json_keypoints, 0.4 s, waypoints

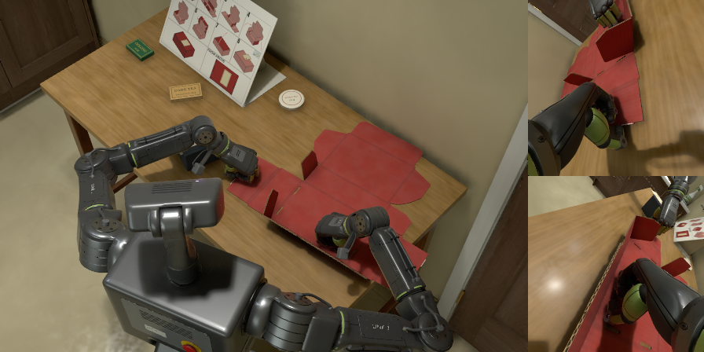R 395 -185 -3, 1 -4 -100, 19 98 -4, 4, tips 17 18 106, 19 32 83, 6 43 74, -10 40 66, -22 39 60. L 504 114 -1, 14 2 -99, -13 99 0, 6, tips 15 -17 107, 19 -31 83, 6 -44 74, -10 -40 66, -21 -39 60. Base. Camera -481 -414 1497, 54 26 -80, 41 -91 -1
{"right": {"points": [394.1, -179.8, 116.8, 392.8, -196.4, -2.6, 397.4, -172.7, -3.5], "thumb": [16.7, 18.5, 105.8], "index": [19.2, 31.6, 82.9], "middle": [5.8, 43.5, 74.1], "ring": [-10.1, 40.3, 65.9], "little": [-21.6, 39.0, 59.5]}, "left": {"points": [487.6, 111.9, 118.2, 502.3, 126.5, -0.7, 505.6, 101.0, -0.7], "thumb": [15.2, -16.9, 106.7], "index": [19.4, -31.3, 82.9], "middle": [5.9, -43.7, 73.9], "ring": [-9.6, -39.8, 66.3], "little": [-21.1, -39.1, 59.7]}, "base": [0.0, 0.0, 0.000]}

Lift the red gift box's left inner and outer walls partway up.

{"right": {"points": [393.9, -180.2, 101.3, 390.9, -195.8, -18.3, 395.7, -170.4, -19.0], "thumb": [16.1, 16.9, 106.3], "index": [19.2, 31.6, 82.8], "middle": [5.8, 43.5, 74.2], "ring": [-10.2, 40.4, 65.1], "little": [-21.4, 39.0, 59.6]}, "left": {"points": [487.5, 109.8, 111.6, 502.0, 124.2, -7.4, 505.3, 99.4, -7.3], "thumb": [16.1, -17.4, 106.0], "index": [19.3, -31.3, 83.4], "middle": [5.9, -43.7, 73.2], "ring": [-9.7, -39.8, 65.4], "little": [-20.6, -38.6, 59.2]}}
